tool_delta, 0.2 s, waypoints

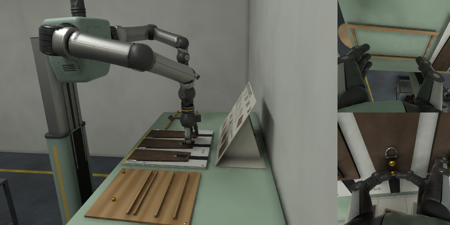R 67 482 1161, 1 100 2, 23 -3 97, 7, tips 0 -14 129, 23 93 137, 0 10 130, -23 86 141. L 74 360 1576, 0 100 -1, -22 -1 -98, 105, tips 0 62 145, 23 -60 147, 0 -61 146, -23 -61 146. Base. Camera 505, -2 28 96, 100 6 0

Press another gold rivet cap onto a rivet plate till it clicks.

R501500508499499500493t500505498i500492505m500490495r500493504 L500501500501500500501t500501500i500500500m500500500r500501501 B500499500
